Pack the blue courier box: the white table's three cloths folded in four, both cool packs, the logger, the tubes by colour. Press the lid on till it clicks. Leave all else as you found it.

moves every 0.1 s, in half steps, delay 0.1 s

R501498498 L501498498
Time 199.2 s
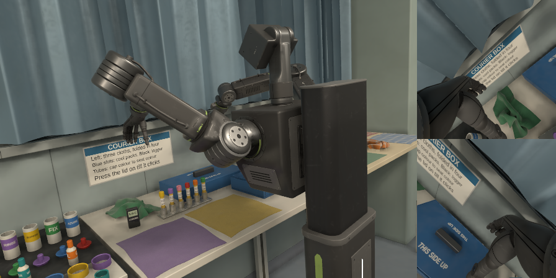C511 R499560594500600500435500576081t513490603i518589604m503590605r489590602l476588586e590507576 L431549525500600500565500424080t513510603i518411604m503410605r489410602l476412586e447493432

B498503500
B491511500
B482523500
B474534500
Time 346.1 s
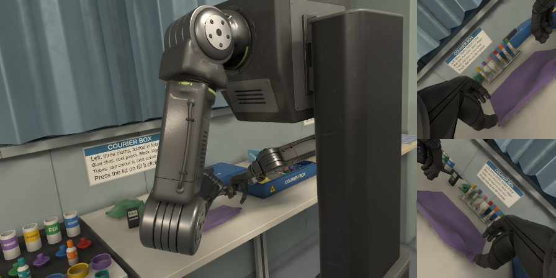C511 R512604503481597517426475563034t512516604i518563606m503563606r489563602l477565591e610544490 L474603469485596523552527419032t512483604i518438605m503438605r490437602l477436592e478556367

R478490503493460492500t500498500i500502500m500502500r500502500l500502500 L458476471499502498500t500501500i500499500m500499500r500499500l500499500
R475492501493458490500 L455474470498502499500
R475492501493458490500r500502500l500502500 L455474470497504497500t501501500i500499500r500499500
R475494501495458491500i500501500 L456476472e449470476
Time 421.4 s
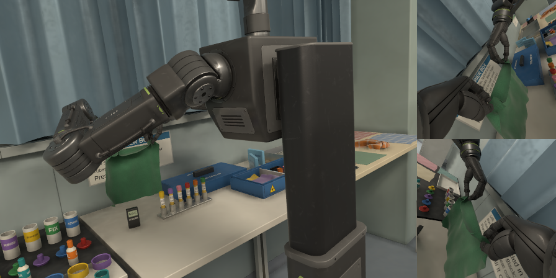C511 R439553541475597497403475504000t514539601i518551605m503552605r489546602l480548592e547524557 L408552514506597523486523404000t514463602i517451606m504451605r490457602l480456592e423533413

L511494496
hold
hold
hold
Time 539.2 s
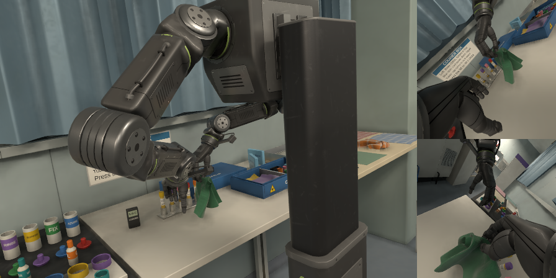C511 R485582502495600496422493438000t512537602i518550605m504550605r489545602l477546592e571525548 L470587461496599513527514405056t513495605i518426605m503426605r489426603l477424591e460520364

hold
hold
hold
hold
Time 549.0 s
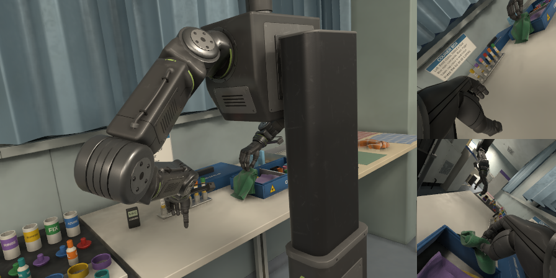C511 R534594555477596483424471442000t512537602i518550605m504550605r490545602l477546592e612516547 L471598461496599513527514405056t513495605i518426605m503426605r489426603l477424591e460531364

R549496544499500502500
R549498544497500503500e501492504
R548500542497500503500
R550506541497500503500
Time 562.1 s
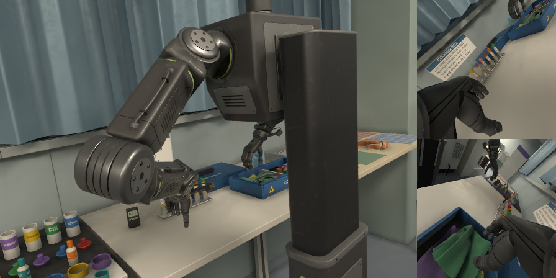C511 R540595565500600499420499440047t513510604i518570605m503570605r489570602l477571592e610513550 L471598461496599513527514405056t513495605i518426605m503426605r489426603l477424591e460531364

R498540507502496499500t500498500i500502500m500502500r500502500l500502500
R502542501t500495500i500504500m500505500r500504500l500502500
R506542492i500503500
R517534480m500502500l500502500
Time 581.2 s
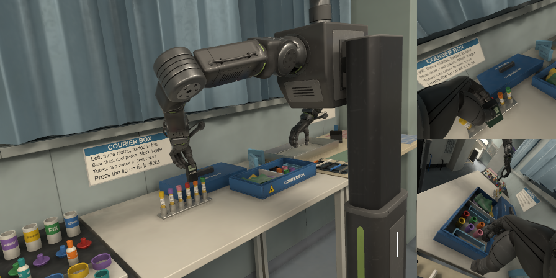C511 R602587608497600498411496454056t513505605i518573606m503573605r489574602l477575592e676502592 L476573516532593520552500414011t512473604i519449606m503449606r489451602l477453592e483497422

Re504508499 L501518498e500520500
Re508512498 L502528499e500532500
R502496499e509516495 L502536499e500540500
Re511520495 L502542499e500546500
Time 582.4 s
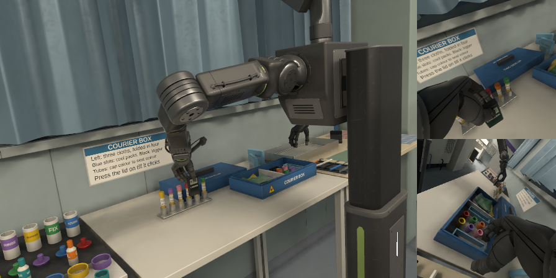C511 R602587608497600498411496454056t513505605i518573606m503573605r489574602l477575592e679508591 L476586516532593520552500414011t512473604i519449606m503449606r489451602l477453592e484509422

hold
hold
R490498503502502499500
R480498508504504501500r500499500l500499500
R459498517506510500500t500505500i500498500m500499500
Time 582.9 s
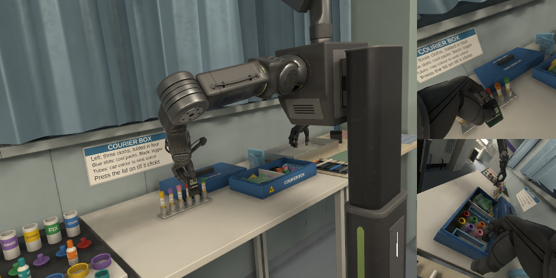C511 R601587608497600499411497455056t513505605i518573606m503573605r489574602l477575592e679509591 L476586516532593520552500414011t512473604i519450606m504449605r489451602l477453592e484510422

R444500523509514501500t500501500i500499500
R429500528511516501500t500505500i500498500m500498500r500499500
R420502531513518502500t500499500i500501500m500500501r500499500l499502499
R416502532513518502500t500499500i500499500m500499500r500499500l499500500
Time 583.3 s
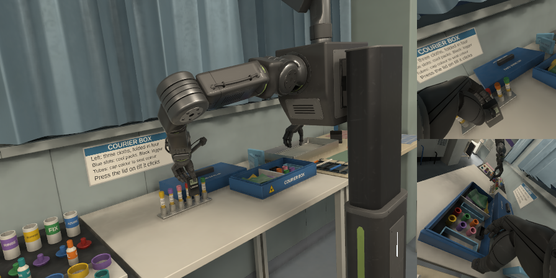C511 R592587612497600503408498461051t513509605i518572606m504572605r489573602l478572593e674515594 L476586516532593520552500414011t512473604i519450606m504449605r489451602l477453592e484510422

R413502531513518502500t500499500i500501500r500498500l499502499 Lt501482494
R413502531513516502500i500499500l499502499
R411502529511516503500t500501500i500498500m500498500
R408502528511516503500t500505500m500499500r500499500l499502499
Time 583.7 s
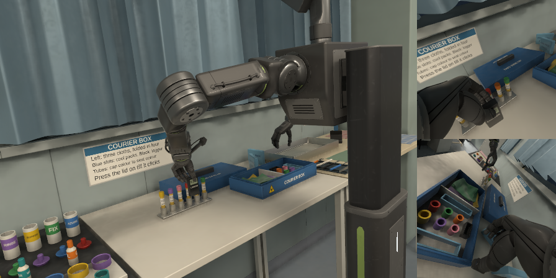C511 R579588618497599510405500469051t513508605i518572606m504571605r489571602l478570593e666523598 L476586516532593520552500414011t513473605i519450606m504449605r489451602l477453592e484509422

R406504527511516503500t500501500m500498500r500499500l499504499
R401504526511518503500t500504500i500498500r500499500l499502499
R399506527511518503500t500509499i500495500m500496500r500498500l500500499
R401508524509516503500t500502500i500499500m500499500l500500499
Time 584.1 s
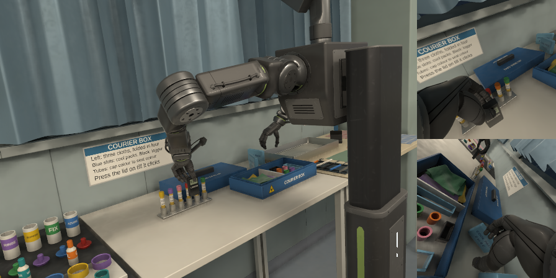C511 R564588622497599515402500478045t513511605i518569606m504569605r489570602l477570593e655530601 L476586516532593520552500414011t513473605i519450606m504449605r489451602l477453592e484509422

R408514522509512501500t500506499i500496499m500497499r500497500l499500498
R424524517507510502500t500497500i500499500m500499500l499501498e424530511 L502498499
R440536514t500499500i500498500m500498500r500498500l499504498
R463552509t500502500i500499500m500500501r500497500l500499499
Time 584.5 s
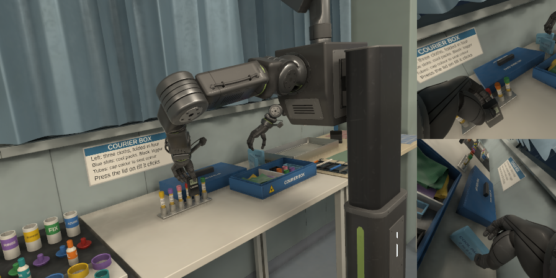C511 R550591626497598519401500485039t513515604i518566605m504567605r490567602l477568592e643536603 L476586516532593520552500414011t513473605i519450606m504449605r489451602l477453592e484509422

R481566506t500508499i500496500m500499500r500497500l500496500
R492564502t499500500i500499500
R498552501t500497500m500497500
R502532499m500498500
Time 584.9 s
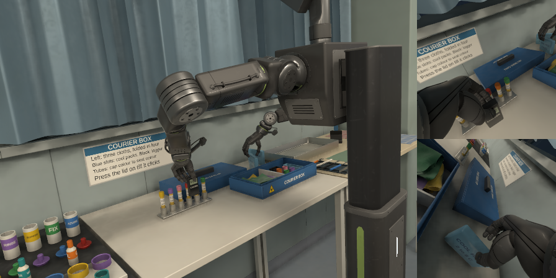C511 R546600627497598520401500486034t512518604i518563605m504566605r490564602l477566592e638540602 L476586516532593520552500414011t513473605i519450606m504449605r489451602l477453592e484509422

hold
hold
R502500499
hold
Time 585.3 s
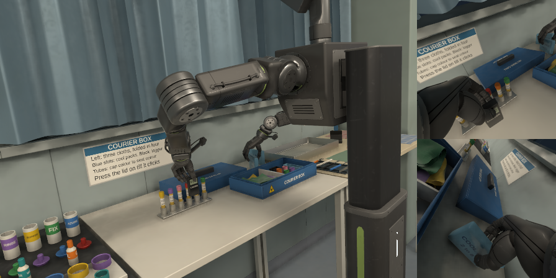C511 R546603627497598520401500486036t513515604i518564605m504564605r490564602l477566592e638541601 L476586516532593520552500414011t513473605i519450606m504449605r489451602l477453592e484509422

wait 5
Rt500502500i500499500r500498500l500498500
Rt501511498i500494499m500497499
Rt500503500i500498500m500499500
Rt501511498i500494499m500496499
R504498499t499498501i500499500m500499500r500498500l500498500
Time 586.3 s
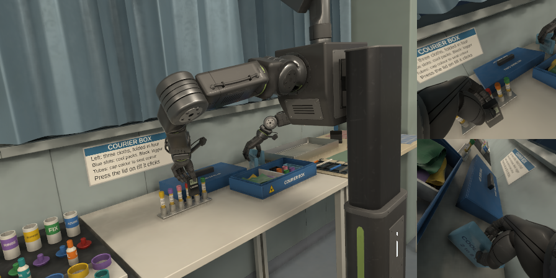C511 R546603627497598520401500486028t513521603i518561605m504562605r490562602l477564592e638541601 L476586516532593520552500414011t513473605i519450606m504449605r489451602l477453592e484509422

Rt500501500i500499500
Rt500510498i500494499m500497500r500498500 Lt502482494i498511496
R502500499t501518495i500491498m500495499
Rr500495500l500495500
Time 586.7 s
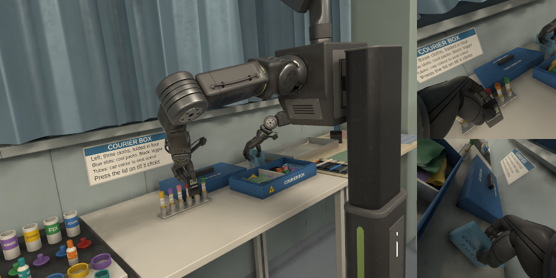C511 R546603627497598520401500486018t513527603i518556604m504559604r490560602l477562592e638541601 L476586516532593520552500414011t513473605i517449606m504450605r489451602l477453592e484509422

Rt501511496i499492498
Rt501512495i499490497m500497499
Rt502517493i499487496m500496499r500496499
Rt502518492m500496499r500496499
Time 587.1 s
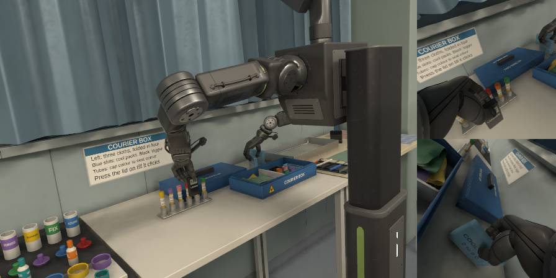C511 R546603627497598520401500486015t513529602i517557604m504558604r489557603l477558592e638541601 L476586516532593520552500414011t514473605i517449606m504450605r490452602l477453592e484509422

Rt502521491i500484495m500493498l500497500
Lt500483494
Rl500497500
Rm500495499l500499500
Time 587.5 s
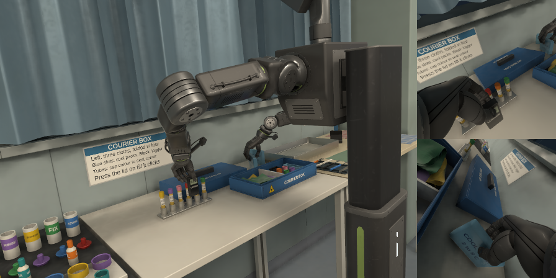C511 R546603627497598520401500486014t513529603i518556604m503556604r489556602l477556592e638541601 L476586516532593520552500414011t514473605i517449606m504450605r490452602l477453592e484509422

hold
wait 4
Lt499483494
hold
hold
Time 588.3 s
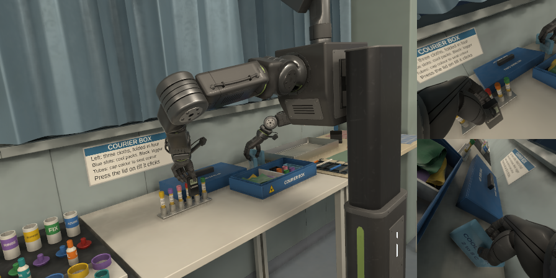C511 R546603627497598520401500486015t514529603i518556604m503556604r489556602l477555592e638541601 L476586516532593520552500414011t513473605i517449606m504450605r489452602l477453592e484509422

R502488499
R503476497502500499500
R504456493
R506440486
R509426476500494500500
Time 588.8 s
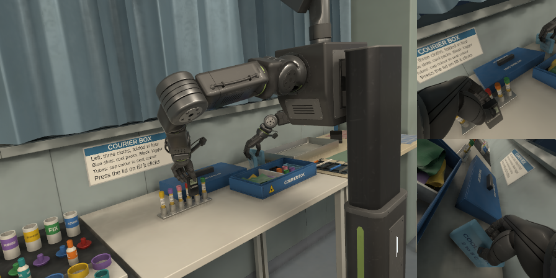C511 R546600627497598521401500485015t514528603i518556605m503556604r489556602l477555592e640539602 L475586516532593520552500414011t513473605i517449606m504450605r489452602l477453592e484509422

R515420466500490500500
R518428455500484500500
R523444445500478500500
R524462434500474500500
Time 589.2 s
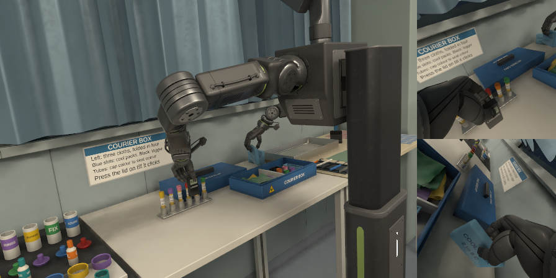C511 R548588622496598521402500480015t514528603i518556605m503556604r489556602l477555592e645534603 L476586516532593520552500414011t513473605i517449606m504450605r489452602l477453592e484509422

R525474425500468500500
R527482418498466499500 Lt498483494
R529488412498464499500
R533492410498466499500
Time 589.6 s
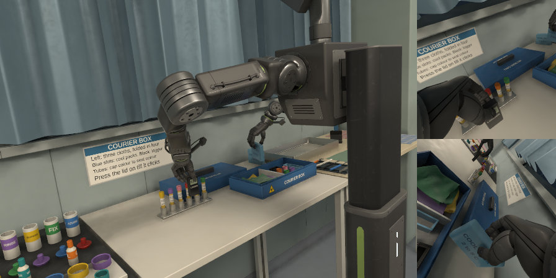C511 R552584611493598520406500465015t514528603i518556605m503556604r489556602l477555592e649532602 L476586516532593520552500414011t513473605i517449606m504450605r489452602l477453592e484509422

R535496410500468500500
R537500409500472500500t500522490r501497499l500499500
R539502409500474500500
R540506412498478501500
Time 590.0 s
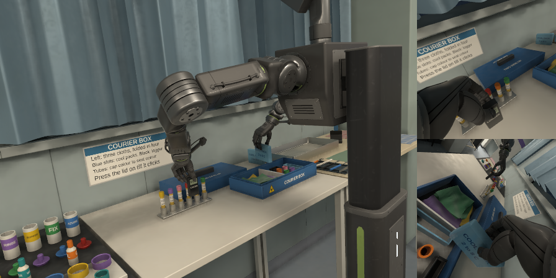C511 R557584597490598519414501450015t513528603i518556605m503556604r490556602l477555592e654531601 L476586516532593520552500414011t512473605i517449606m504450605r489452602l477453592e484509422

R541510416498480501500
R537518430498484499500
R531526444499486498500
R524530463
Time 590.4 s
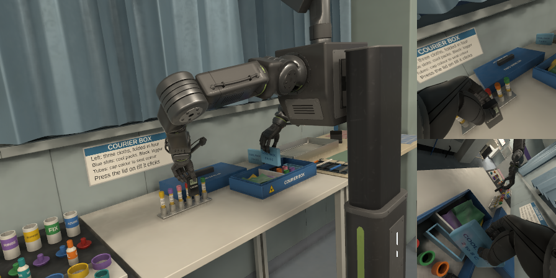C511 R562586584488598517419501441015t513528603i518556605m503556604r490556602l477555592e658531599 L476586516532593520552500414011t512473605i517449606m504450605r489452602l477453592e484510422

R518532476500494500500
R510524486
hold
hold
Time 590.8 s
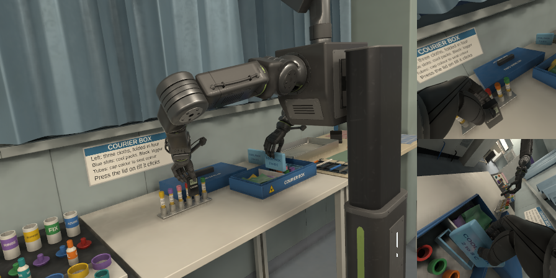C511 R565590581488598517421501438015t513528603i518556605m503556604r490556602l477555592e659532598 L476586516532593520552500414011t512473605i517449606m504450605r489452602l477453592e484510422

hold
hold
R502500499
R502504501498498501500
R504508501496496501500
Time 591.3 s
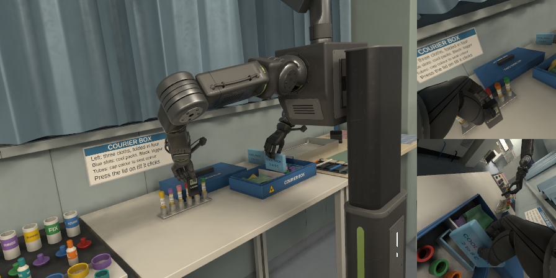C511 R565591581487598517422501438015t513528603i518556605m503556604r490556602l477555592e659532598 L476586516532593520552500414011t512473605i517449606m504450605r489452602l477453592e483510422

R504510501497494503500
R504512501497494503500e499496502
R504514501
R504514501
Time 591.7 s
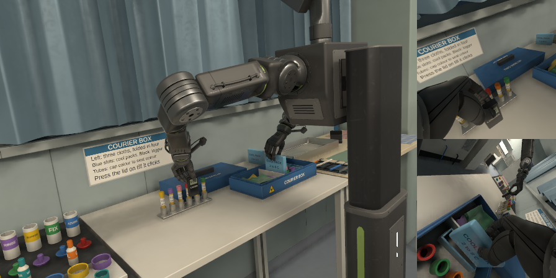C511 R565593581486598515423498436015t513528603i518556605m503556604r490556602l477555592e659532598 L476586516532593520552500414011t512473605i517449606m504450605r489452602l477453592e484510422

R502514499
R502514499
R502514499
R502514499
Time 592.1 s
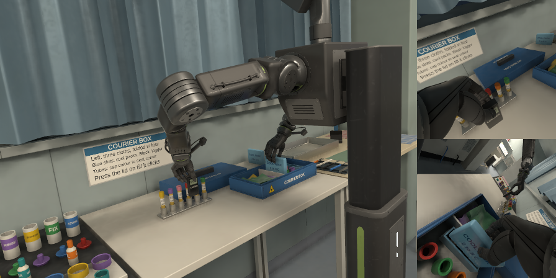C511 R565596581486598514424498436015t513528603i518555604m503556604r490556602l477555592e659533598 L476586516532593520552500414011t512473605i517449606m504450605r489452602l477453592e484510422

R502514499t500522491m501494498r500498500l501498500
R502514499
R502514499
R502514499
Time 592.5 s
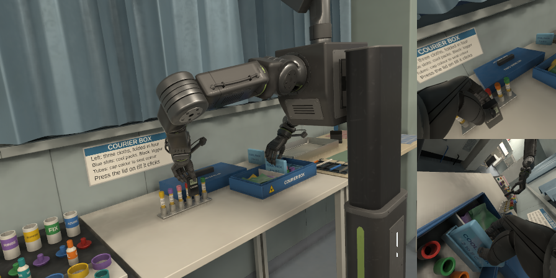C511 R565598581486598514424498436015t513528603i518555604m504556604r490556603l477555592e658534598 L476586516532593520552500414011t512473605i517449606m504450605r489452602l477453592e484510422

R501514498
R503514497
R503514497 Li501511496m499503498r500502499
R502514499
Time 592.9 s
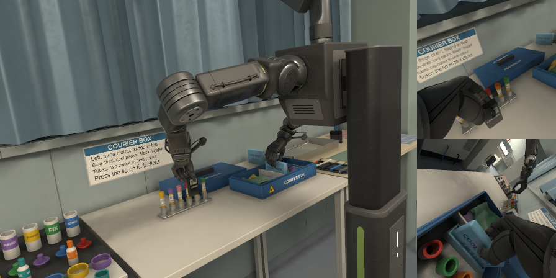C511 R565601581486598514424498436015t513528603i518555604m504556604r490556603l477555592e658535597 L476586516532593520552500414011t512473604i517449606m503450605r489451602l477453592e484510422

R502514499
R502510499
R502498499
hold
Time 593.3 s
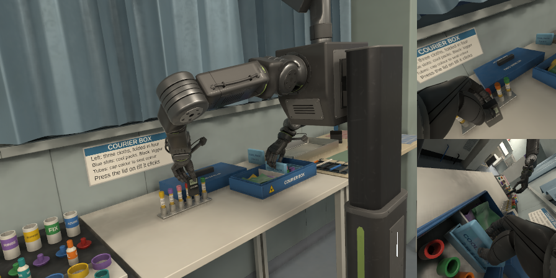C511 R565601581485598515424498436014t513528603i518555604m504555604r490556603l477555592e658535597 L476586515532593520552500414011t512473605i518450606m502449605r489450602l477453592e483510422

hold
Rt501523490m500495498r500497499
R502498499
hold
hold
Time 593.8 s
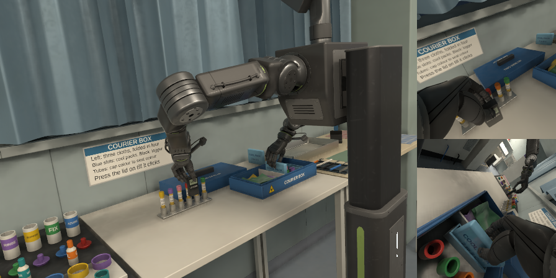C511 R565601581486598514424498436015t513528603i518555604m504556604r490555602l477555592e658535597 L476586516532593520552500414011t512473605i518450606m502449605r489450602l477453592e483510422

Lt501483494i499510496m501503499
Rt501519492i499487496m500496499r500498499
Rt500517494i499488497m500497499l500499499
R502500499t500510497i500493498m500498499r500499500l500499500
Rt500501500i501499500m500499500r500499500l500500501
Rt500500499i501501500m500501500r500501500l500501500
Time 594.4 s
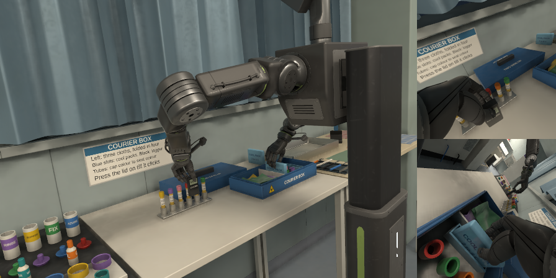C511 R565601581486598514424498436016t513527604i518556605m504556604r490556602l477555592e658535597 L476586516532593520552500414011t512473605i518449605m503449605r489450602l477453592e484510422

Rt500499500i500501500r500502500l500502500
Rt500499500i500502500m500502500r500503500l500503500
Rt500499500m500502500
hold
Rt500497500m500500499r500502500l500502500
Rt500494500i500503500m500502500r500503500l500506499
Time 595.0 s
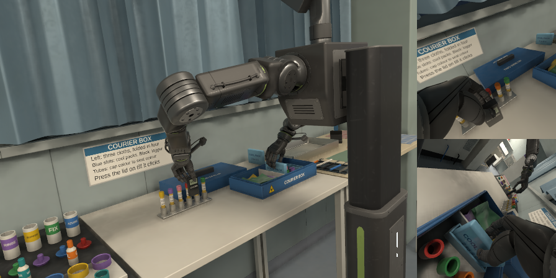C511 R565601581486598514424498436021t513525603i518558605m504559605r490559602l477558592e658535597 L476586516532593520552500414011t512473605i518449605m503449605r489450602l477453592e483510422

Rt500494501i500502500
Rt500495501i500502500
Rm500501501
R502494499t500497500i500503500m500503500r500502500l500502500
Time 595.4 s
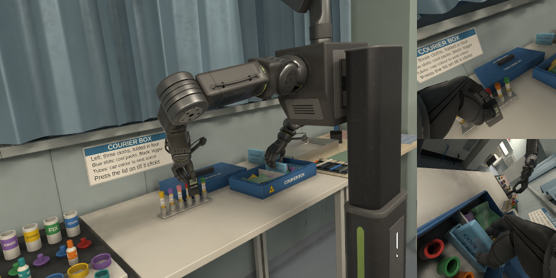C511 R565601581486598514424498436030t513518604i518561605m504561605r490562602l477564592e658535597 L476586516532593520552500414011t512473605i518449605m503449605r489450602l477453592e483510422

R502482499t500497500m500503500
R504468499502502501500t500497500i500503500m500503500r500503500l500503500
R504452499504502501500
R504450499504504501500
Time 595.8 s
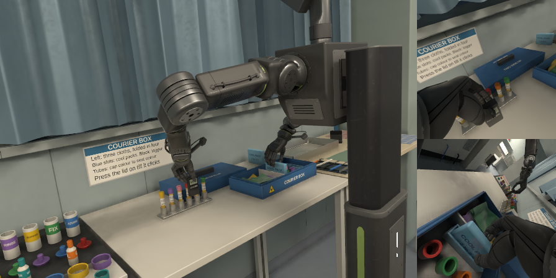C511 R565598581485598515423499436036t513515604i518564605m504564605r489564602l477567592e659534598 L476586516532593520552500414011t512473605i518449605m503449605r489450602l477453592e484510422

R502462499504502501500t500499500
Lt502483494r501504498
hold
hold
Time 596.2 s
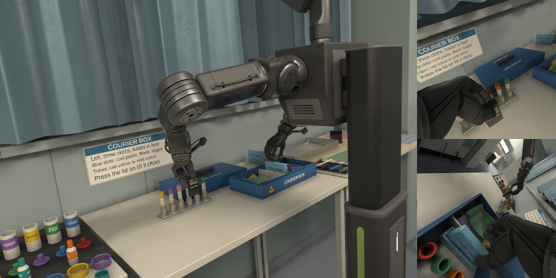C511 R565593581486597517423500437037t513514604i518564605m504564605r489565602l477567592e660532598 L476586516532593520552500414011t513473605i518449605m503449605r490451602l477453592e484510422

R502498499
hold
R503498503t500499500m500501500r500501500
R506494513
R509488529502502501500t500498500i500502500m500502500r500502500l500501500
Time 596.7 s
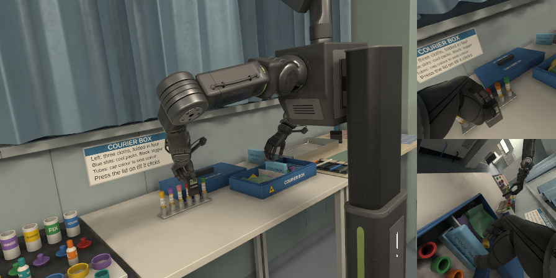C511 R566593582485597517423500437038t513514604i518564605m504565605r489565602l477567592e660532598 L476586516532593520552500414011t513473605i518449605m503449605r490451601l477453592e484510422

R515482548505502503500
R518478566506502505500t500498500i500502500m500502500r500502500l500502500
R522476579506502505500
R522480587506502506500i500502500 Lt500483494r500502499
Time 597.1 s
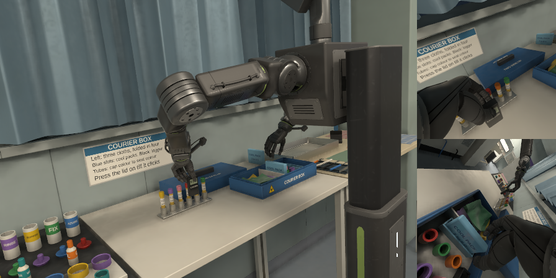C511 R568590591484597520422500437042t512512604i518566605m504567605r489568602l477569592e663527598 L476586516532593520552500414011t513473605i518449605m503449605r490451601l477453592e484510422

R521484590508502506500t500499500
R520492592508502506500t500499500m500501500r500501500l500501500
R523498595507502504500
R524504599507502504500t500499500
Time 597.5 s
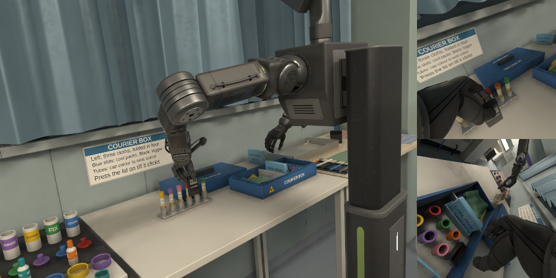C511 R571588605481595523421500438044t512511604i518568605m504568605r489568602l477570592e665524598 L476586516532593520552500414011t513473605i518449605m503449605r489450602l477453592e484510422

R525508601508500506500
R522512600
R517514597506500505500
R509518591505500503500m500501500l500501500
